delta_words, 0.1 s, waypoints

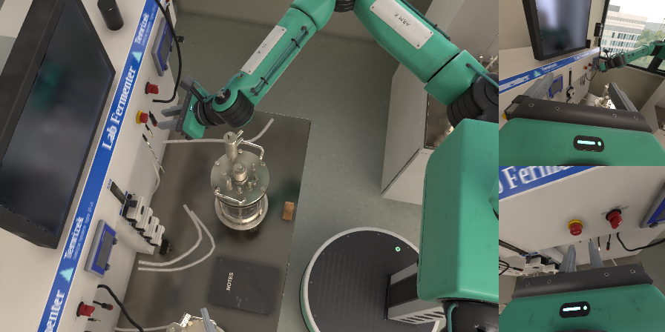R -206 1062 525, -81 56 14, 21 7 97, 26. L -135 876 36, -34 7 94, 94 7 33, 110. Camera 1606, 0 93 35, 100 0 0

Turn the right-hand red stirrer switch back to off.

R right 5 up 1 away 22 tipnear 6 cw 3 tipleft 11 L right 2 away 1 tipaway 0
